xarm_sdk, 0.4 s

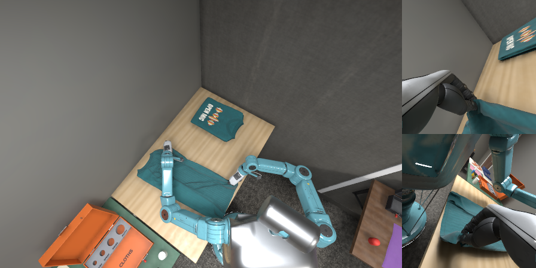R 361 114 106, 0 0 -100, -57 82 0, 0, tips 16 38 125, 22 52 126, 4 50 126. L 580 538 127, 24 6 -97, -94 -25 -25, 0, tips 14 -37 125, 21 -49 125, 4 -48 125. Base. Camera 105 294 1385, 42 3 -91, 3 -100 -2
right.set_servo_cartesian([360.7, 114.2, 106.2, -180.0, -0.1, -145.1])
right.set_gripper_position(0)
right.move_thumb(15.6, 38.2, 125.3)
right.move_index(21.6, 51.6, 125.8)
right.move_middle(3.9, 49.9, 126.0)
left.set_servo_cartesian([579.9, 537.8, 126.8, -165.6, -0.1, -75.2])
left.set_gripper_position(0)
left.move_thumb(14.1, -37.1, 125.1)
left.move_index(21.4, -48.6, 125.1)
left.move_middle(4.3, -47.9, 125.2)
base.move(0.0, 0.0, 0.0)

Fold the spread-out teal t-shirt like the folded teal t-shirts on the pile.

right.set_servo_cartesian([390.3, 96.7, 95.8, -179.9, -0.1, -145.0])
right.move_thumb(21.3, 82.6, 99.5)
right.move_index(17.8, 23.5, 110.0)
right.move_middle(5.4, 34.1, 116.4)
left.set_servo_cartesian([621.4, 517.1, 114.9, -163.9, -0.3, -77.2])
left.move_thumb(21.2, -81.9, 99.1)
left.move_index(17.5, -21.3, 108.7)
left.move_middle(5.3, -32.8, 116.2)
base.move(-0.1, 0.0, 0.0)
